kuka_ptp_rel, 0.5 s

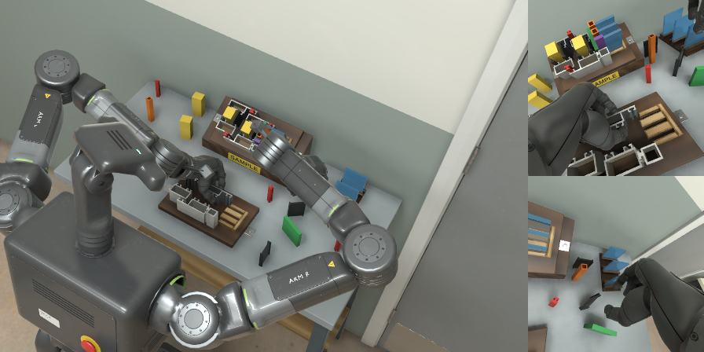R joints 124 45 -104 116 71 -93 100, 510 -208 127, 0 0 -100, 86 -52 0, 18, tips 14 24 124, 15 71 126, 6 43 74, -10 40 66, -21 39 60. L joints 114 27 -106 127 54 -68 117, 435 -15 51, -1 -31 -95, -100 1 1, 14, tips 15 -25 124, 15 -64 125, 7 -45 63, -10 -42 56, -22 -42 51. Torso joints 184. Base. Camera -345 -509 1277, 57 27 -78, 50 -86 7

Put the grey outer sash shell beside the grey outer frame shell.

R: PTP_REL {A1 -0.05, A2 0.00, A3 -0.03, A4 0.02, A5 -0.04, A6 0.03, A7 0.04}
R: GRIP(18.6)
L: PTP_REL {A1 3.45, A2 0.16, A3 0.83, A4 -0.14, A5 4.20, A6 0.49, A7 -1.08}
L: GRIP(19.1)
L: SET_thumb({thumb_x -0.2, thumb_y 2.2, thumb_z 0.1})
L: SET_index({index_x -0.2, index_y -5.6, index_z 0.3})
L: SET_middle({middle_x 0.0, middle_y 0.5, middle_z 2.0})
L: SET_ring({ring_x 0.1, ring_y 1.1, ring_z 1.7})
L: SET_little({little_x -0.4, little_y -0.6, little_z 0.9})
